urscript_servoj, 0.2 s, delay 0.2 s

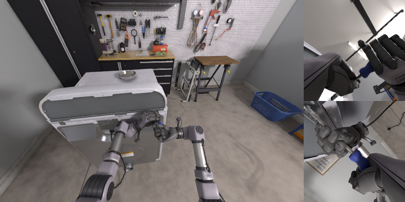R joints 35 1 78 111 -93 107, 553 -16 956, -19 56 81, -4 82 -58, 0, tips 27 64 106, 21 39 63, 5 35 62, -11 36 64, -27 37 57. L joints 50 -4 40 124 -79 -98, 647 -52 902, 18 -98 -3, 0 3 -100, 0, tips 14 -45 123, 21 -51 126, 5 -46 124, -11 -52 122, -30 -54 109. Torso joints 262. Base. Head 0 40. Camera 244 -1 1385, 77 0 -64, 0 -100 0
servoj([0.6074, 0.0226, 1.3637, 1.9425, -1.6200, 1.8702]) # right
rq_move(255) # right
set_thumb([0.027, 0.064, 0.106]) # right
set_index([0.021, 0.039, 0.063]) # right
set_middle([0.005, 0.035, 0.062]) # right
set_ring([-0.011, 0.036, 0.064]) # right
set_little([-0.027, 0.037, 0.057]) # right
servoj([0.8645, -0.0659, 0.7048, 2.1577, -1.3814, -1.7097]) # left
rq_move(255) # left
set_thumb([0.014, -0.045, 0.123]) # left
set_index([0.021, -0.051, 0.126]) # left
set_middle([0.005, -0.046, 0.124]) # left
set_ring([-0.011, -0.052, 0.122]) # left
set_little([-0.030, -0.054, 0.109]) # left
set_torso([0.262])
set_base([0.000, 0.000, 0.0000])
set_head([0.0009, 0.6983])

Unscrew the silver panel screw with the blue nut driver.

servoj([0.7057, -0.0944, 1.5663, 1.2412, -1.9526, 2.0127]) # right
set_thumb([0.028, 0.083, 0.087]) # right
set_index([0.022, 0.044, 0.063]) # right
set_middle([0.005, 0.045, 0.068]) # right
set_ring([-0.011, 0.036, 0.052]) # right
set_little([-0.027, 0.036, 0.049]) # right
servoj([0.8666, -0.0527, 0.7092, 2.1627, -1.3831, -1.7039]) # left
rq_move(254) # left
set_thumb([0.021, -0.084, 0.097]) # left
set_index([0.019, -0.025, 0.112]) # left
set_middle([0.005, -0.038, 0.118]) # left
set_ring([-0.011, -0.046, 0.119]) # left
set_base([0.000, 0.000, -0.0004])
